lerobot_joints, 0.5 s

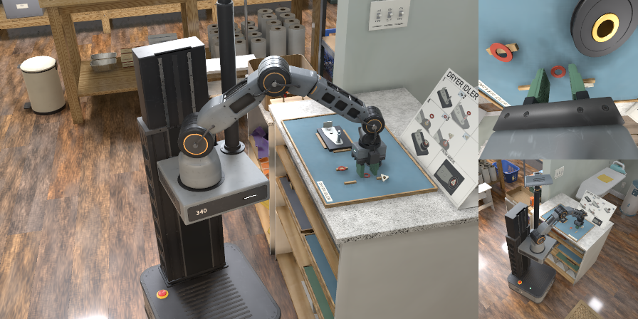R joints -64 44 79 0 56 -104, 299 491 30, 1 0 -100, 20 98 0, 35. Torso joints 462. Base. Camera 1506 -466 1076, -77 32 -55, 41 91 -4
{"j1.pos": -64.1, "j2.pos": 44.4, "j3.pos": 79.3, "j4.pos": -0.3, "j5.pos": 56.1, "j6.pos": -104.5, "grip.pos": 38, "t1.pos": 461.8, "forward.pos": 0.0, "left.pos": 0.0, "turn_left.pos": 0.0}

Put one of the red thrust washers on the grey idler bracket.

{"j1.pos": -64.1, "j2.pos": 45.4, "j3.pos": 79.4, "j4.pos": -0.3, "j5.pos": 55.0, "j6.pos": -104.4, "grip.pos": 0, "t1.pos": 461.8, "forward.pos": 0.0, "left.pos": 0.0, "turn_left.pos": 0.0}
